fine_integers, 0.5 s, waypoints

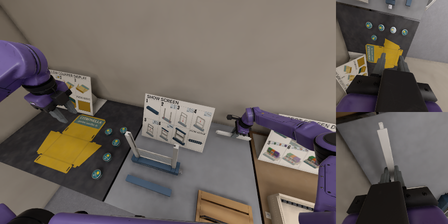R 573 -394 65, 2 8 -100, -98 21 0, 15. L 401 392 417, 2 8 -100, -98 22 0, 36. Base. Camera 129 5 768, 66 4 -75, 6 -100 0
57266,-39401,6530,-19281,23956,842,1487,40111,39202,41683,-19199,24052,783,3580,0,0,0

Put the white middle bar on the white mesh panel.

51675,-34298,17035,-19178,24058,829,11,40078,39216,41691,-19210,24053,768,3580,3,0,3
